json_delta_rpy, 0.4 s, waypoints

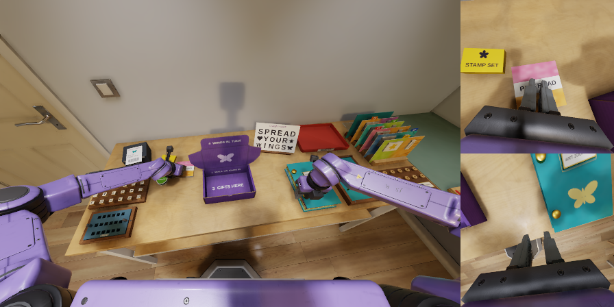R 390 -283 932, 9 0 -100, 0 -100 0, 28. L 590 252 830, 58 -17 -80, -28 -96 0, 12. Base. Head 0 50. Camera 126 -1 1501, 64 0 -77, 0 -100 0

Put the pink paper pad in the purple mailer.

{"right": {"position": {"x": 0.7, "y": 0.6, "z": 0.2}, "rotation": {"roll": -0.1, "pitch": 0.0, "yaw": 0.0}}, "left": {"position": {"x": -74.3, "y": 7.9, "z": -5.9}, "rotation": {"roll": -0.1, "pitch": 1.5, "yaw": 0.5}}, "head": {"pan": -0.1, "tilt": 0.0}}
